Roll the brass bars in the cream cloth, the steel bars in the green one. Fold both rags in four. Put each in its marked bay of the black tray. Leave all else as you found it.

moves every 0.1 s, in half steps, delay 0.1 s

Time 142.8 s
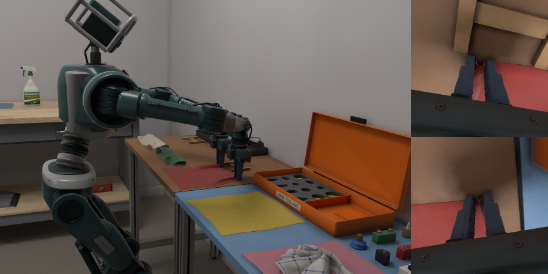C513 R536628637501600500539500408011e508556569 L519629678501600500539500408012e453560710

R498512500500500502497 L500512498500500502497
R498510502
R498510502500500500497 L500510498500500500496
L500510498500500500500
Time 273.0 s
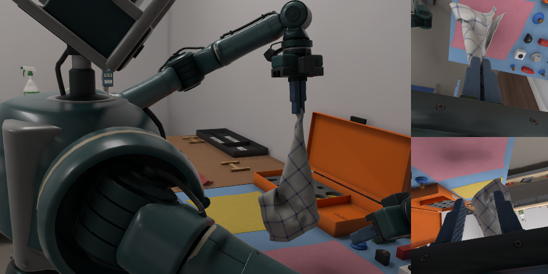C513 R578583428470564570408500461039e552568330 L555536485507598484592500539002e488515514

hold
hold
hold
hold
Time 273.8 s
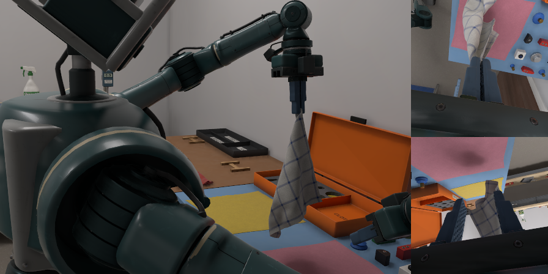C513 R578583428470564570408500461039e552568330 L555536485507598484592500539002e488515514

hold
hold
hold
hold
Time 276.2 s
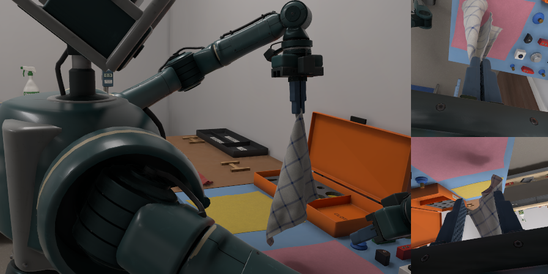C513 R578583428470564570408500461039e552568330 L555536485507598484592500539002e488515514

hold
hold
hold
hold
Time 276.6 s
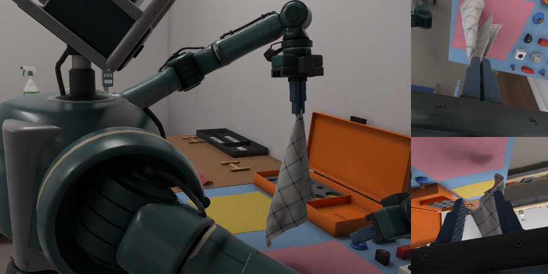C513 R578583428470564570408500461039e552568330 L555536485507598484592500539002e488515514

hold
hold
hold
hold
hold
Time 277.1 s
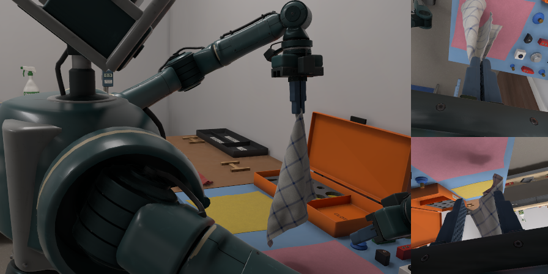C513 R578583428470564570408500461039e552568330 L555536485507598484592500539002e488515514

hold
hold
hold
hold
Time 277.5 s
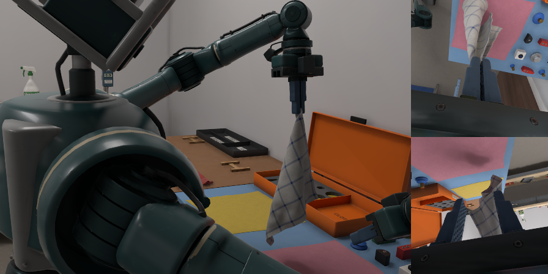C513 R578583428470564570408500461039e552568330 L555536485507598484592500539002e488515514

hold
hold
hold
hold
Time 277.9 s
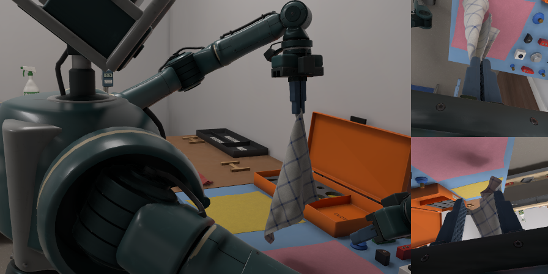C513 R578583428470564570408500461039e552568330 L555536485507598484592500539002e488515514

R499500506504500501500 L500500500502510498500e496492499
R498498514506500503500 L500500500503520496500e494486499
R495498515508500503500 L500500500503522496500
R495498515508500503500 L500500500501522496500
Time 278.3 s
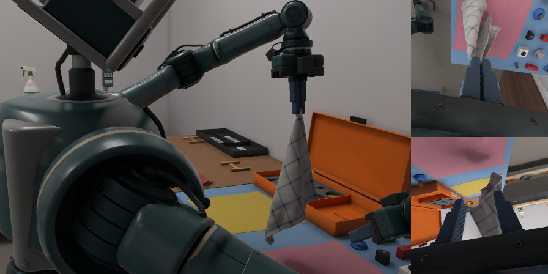C513 R577583430469561573408500461039e552570331 L555536485507599485596498528002e487514514

R496500513508500503500 L500500500500522498500e498492498
R496500513508500503500 L500500500502520498500e492482497
R495498515506500503500 L500498500503520496500
R495496515506500503500 L500498500503522496500
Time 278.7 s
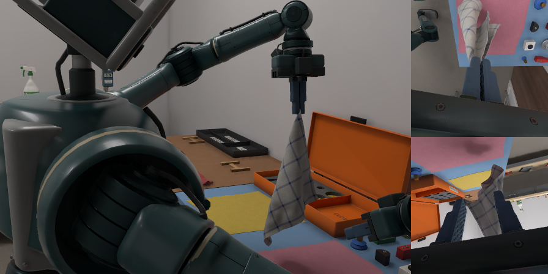C513 R576583434467556576408500461039e551571333 L555536485506599485599496512002e487512513

R495498515508500503500 L500500500503522496500
R496500513508500501500e500504502 L500500500502522498500
R496498513508500501500 L500500500502522498500
R495496515508500503500 L500500500503522496500
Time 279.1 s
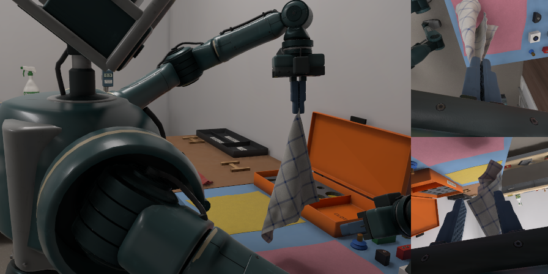C513 R575582437466551579408500461039e551573334 L555536485506599485600494495002e487512513

R495498515508500503500 L500500500503522496500
R496498513506500503500 L500500500500520498500
R498500514506500503500 L500500500500520498500
R497500516508500503500 L500500500503522496500
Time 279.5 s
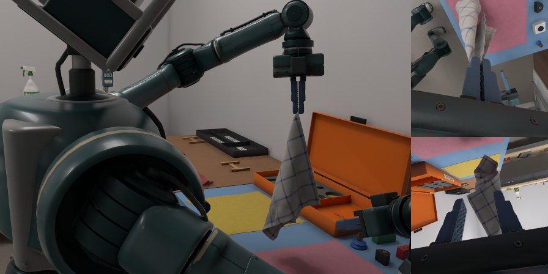C513 R574582440465547581408500461039e551575336 L555536485506599485597491479002e488513513

R495498515508500503500 L500500500503522496500e498494500
R493498515508500503500 L500500500502522498500e494486497
R495498515508500503500 L500500500502522498500
R496498513508502503500 L500500500503522496500e496492499
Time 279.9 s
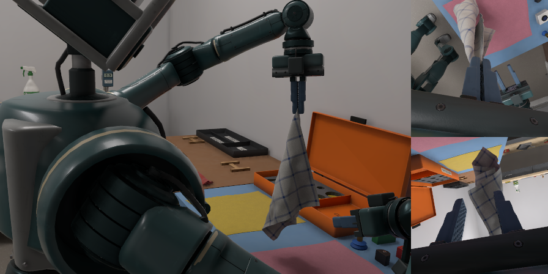C513 R573581444464541584408500460039e550577338 L555536485505599487592490463002e487512513

R495498515508502503500 L500500500503522496500
R495498515506500503500 L498498500501520496500
R495498515506500501500 L500500500500522498500
R498498514508500501500 L500502500502522498500
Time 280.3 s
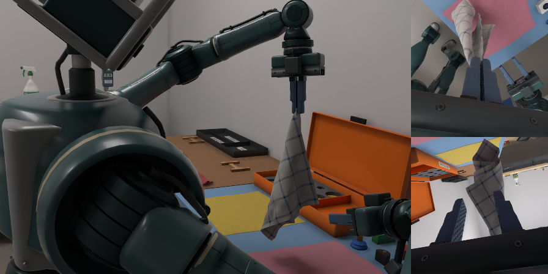C513 R572581447464536586408500461039e550579340 L555536485506599487584488448002e487511513

R496498513508500503500 L500500498503522496500
R496500513508500503500 L500500500503520496500
R496500510
L500500500500504500500
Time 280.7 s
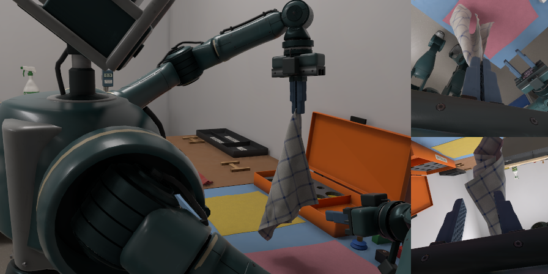C513 R571581450463531588408500461039e549581342 L555536485506599487577488437002e487512513

hold
hold
hold
hold
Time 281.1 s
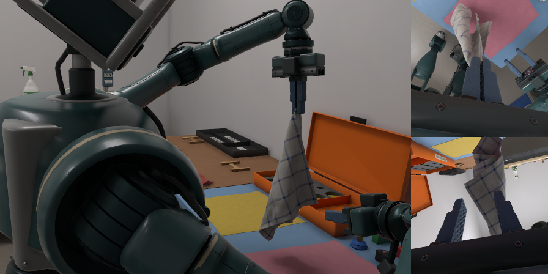C513 R571581450463531588408500461039e549581342 L555536485506599487576488436002e487512513

hold
hold
hold
hold
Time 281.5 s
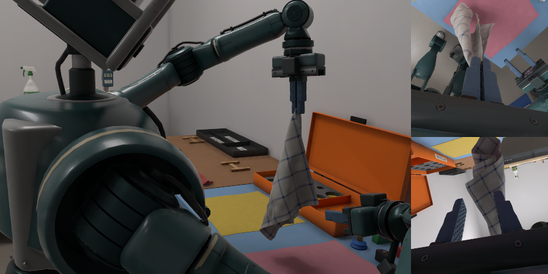C513 R571581450463531588408500461039e549581342 L555536485506599487576488437002e487512513

hold
hold
hold
hold
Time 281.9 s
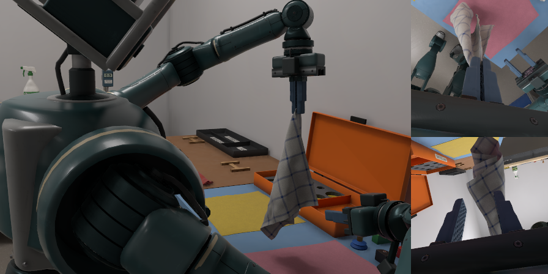C513 R571581450463531588408500461039e549581342 L555536485506599487576488437002e487512513

hold
hold
hold
hold
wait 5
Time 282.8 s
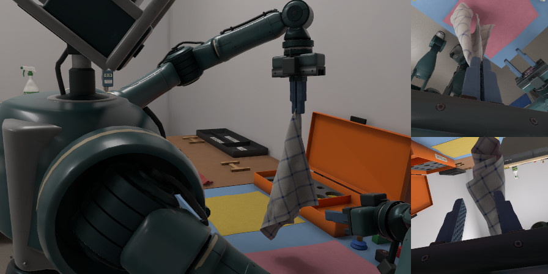C513 R571581450463531588408500461039e549581342 L555536485506599487576488437002e487512513

hold
hold
hold
hold
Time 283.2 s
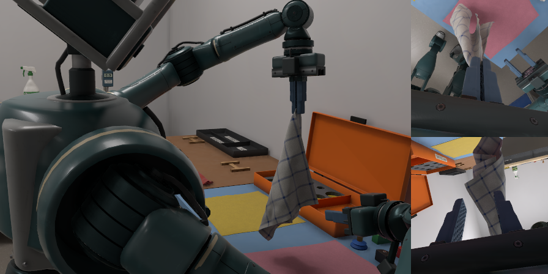C513 R571581450463531588408500461039e549581342 L555536485506599487576488437002e487512513

hold
hold
R503500521500492500500
R505500543500484502497
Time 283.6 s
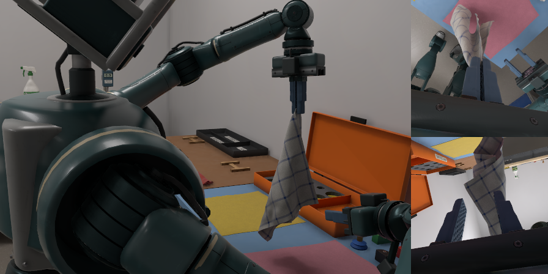C513 R572581451461531587409500459039e549581344 L555536485506599487576488437002e487512513

R505502554500480502500
R505502554500482500500
R504500549500482500500
R504500547500482500496 L500500500
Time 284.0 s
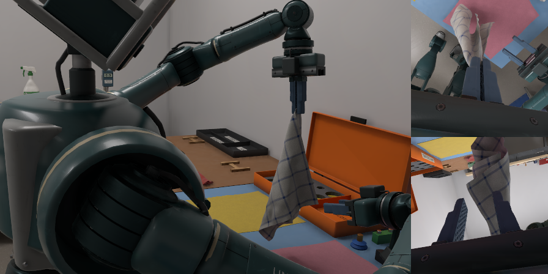C513 R573581463448530580416500445036e552576363 L555536485506599487576488437002e487512513

R501502543498486498500
R496504538498490498500
R493504533500494500500
R490506527
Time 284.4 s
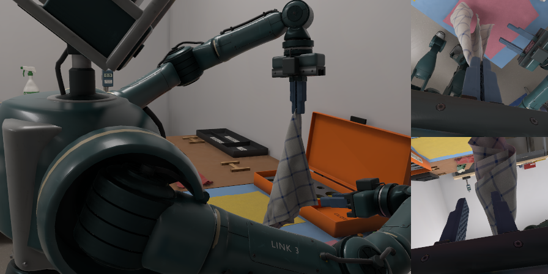C513 R572581472441531575421500438032e552570377 L555536485506599487576488437002e487512513

R486508522
R487508520500500500497
R485508520
R485508520
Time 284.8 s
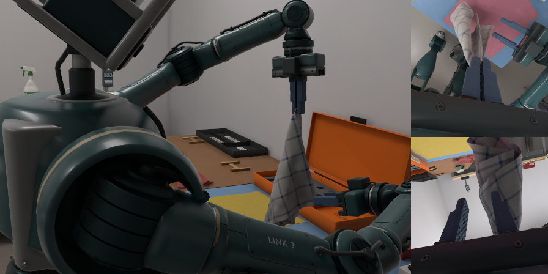C513 R569583476441531575422500438029e550571380 L555536485506599487576488437002e487512513

R485508518
R487508516e499498506
R492504511
hold
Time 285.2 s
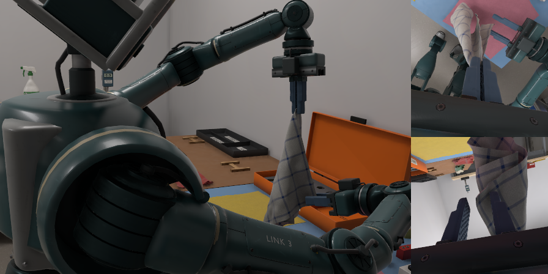C513 R566585480441531575422500438029e550571381 L555536485506599487576487437002e487512513

hold
R500500500
hold
hold
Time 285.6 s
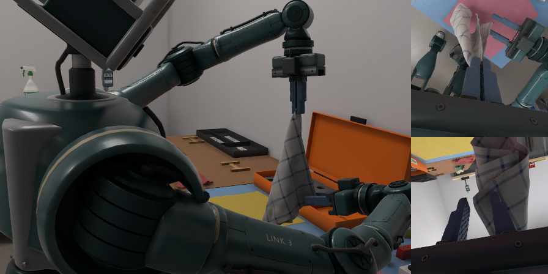C513 R566585480441531575421500438029e550571381 L555536485506599487576488437002e487512513

hold
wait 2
R498500500500500500493
R496500499500500500488
R496502497
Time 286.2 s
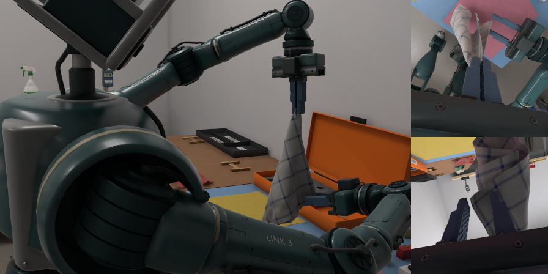C513 R565585480441531575422500438024e550571381 L555536485506599487576488437002e487512513

R496502497500500500492
R496500497
R496500499500502500497
R496500497
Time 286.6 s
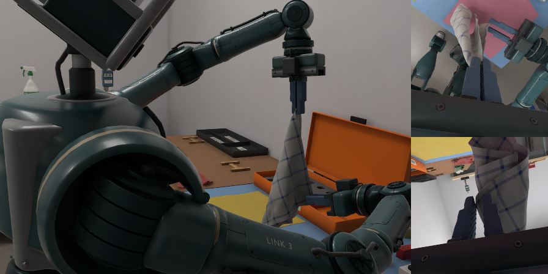C513 R565585479441531575421500438007e550572379 L555536485506599487576487437002e487512513

R496500497498500498497
hold
R498500500500500500506
hold
